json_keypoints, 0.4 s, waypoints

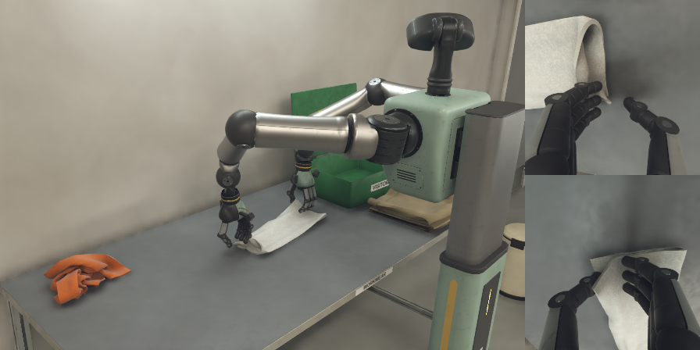R 585 -64 32, 0 7 -100, -100 -6 0, 27, tips 0 -23 145, 23 22 147, 0 22 147, -23 22 147. L 543 311 33, 1 -14 -99, 7 99 -14, 32, tips 0 26 145, 23 -24 146, 0 -24 147, -23 -24 147. Base. Camera -591 1358 814, 66 -68 -34, -71 -70 2
{"right": {"points": [585.0, -72.2, 151.7, 608.4, -62.4, 32.1, 561.1, -65.5, 31.9], "thumb": [0.0, -23.2, 145.3], "index": [23.0, 21.8, 146.7], "middle": [0.0, 21.9, 146.6], "ring": [-23.0, 21.9, 146.7]}, "left": {"points": [542.2, 327.5, 152.0, 545.0, 336.7, 29.6, 541.5, 285.1, 36.8], "thumb": [0.0, 25.6, 144.9], "index": [23.0, -23.5, 146.4], "middle": [0.0, -24.3, 146.7], "ring": [-23.0, -24.0, 146.8]}, "base": [0.0, 0.0, 0.000]}

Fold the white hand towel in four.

{"right": {"points": [602.0, -72.7, 153.0, 628.5, -62.7, 33.4, 575.3, -66.2, 33.2], "thumb": [0.0, -25.5, 145.3], "index": [23.0, 24.2, 146.7], "middle": [0.0, 24.3, 146.7], "ring": [-23.0, 24.3, 146.7]}, "left": {"points": [542.5, 338.6, 154.8, 545.6, 351.2, 31.9, 541.6, 292.8, 40.0], "thumb": [0.0, 28.8, 145.0], "index": [23.0, -26.6, 146.5], "middle": [0.0, -26.5, 146.7], "ring": [-23.0, -26.5, 146.9]}, "base": [0.0, 0.1, 0.000]}
